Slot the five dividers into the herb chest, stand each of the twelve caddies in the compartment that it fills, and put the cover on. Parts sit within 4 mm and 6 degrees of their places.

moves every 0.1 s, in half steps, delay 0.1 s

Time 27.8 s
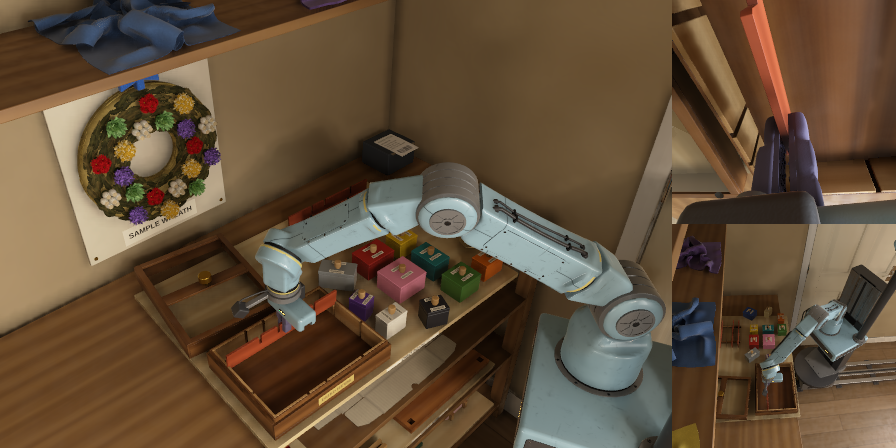C537 R476734471497600504565505424003e547642454

hold
hold
R500510500500500500500
R500522500
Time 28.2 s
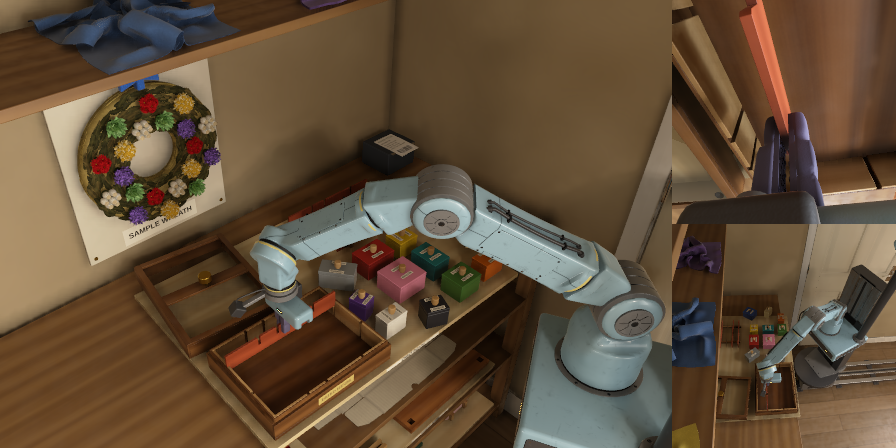C537 R475734471501600499565499424003e545644456

R500532500
R500532500
R500530500
R500520500
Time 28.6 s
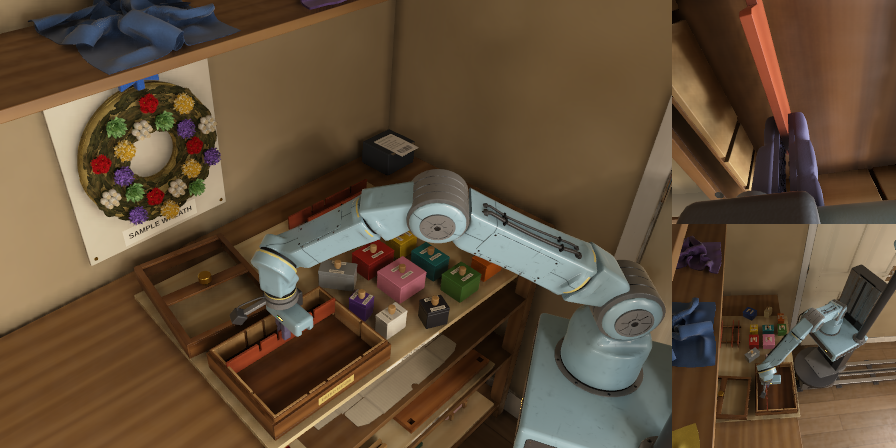C537 R475741471501600499565499424003e543648456

R500510500
R500504500
hold
hold
R500500500
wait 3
